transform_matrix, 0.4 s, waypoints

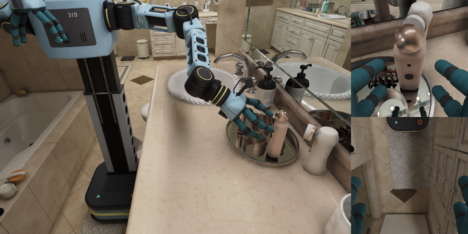R 345 16 1288, 0 0 -100, 0 100 0, 112, tips 19 -66 131, 19 66 131, -19 66 131, -19 -66 131. L 545 673 1068, 30 81 -50, 94 -35 -1, 58, tips 19 37 131, 19 -37 131, -19 -37 131, -19 37 131. Camera 1031 431 1420, -84 -1 -54, 1 100 -5
right matrix: -1.000 0.000 0.001 0.345 0.000 1.000 -0.003 0.016 -0.001 -0.003 -1.000 1.288; gripper: 0.112; thumb: 0.019 -0.066 0.131; index: 0.019 0.066 0.131; middle: -0.019 0.066 0.131; ring: -0.019 -0.066 0.131
left matrix: 0.181 0.937 0.299 0.545 0.470 -0.349 0.810 0.673 0.864 -0.006 -0.504 1.068; gripper: 0.058; thumb: 0.019 0.037 0.131; index: 0.019 -0.037 0.131; middle: -0.019 -0.037 0.131; ring: -0.019 0.037 0.131

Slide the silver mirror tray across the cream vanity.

right matrix: -1.000 0.000 0.001 0.345 0.000 1.000 -0.001 0.016 -0.001 -0.001 -1.000 1.288
left matrix: 0.584 0.694 0.421 0.540 0.405 -0.699 0.589 0.622 0.703 -0.174 -0.690 1.063; gripper: 0.059; thumb: 0.019 0.038 0.131; index: 0.019 -0.038 0.131; middle: -0.019 -0.038 0.131; ring: -0.019 0.038 0.131
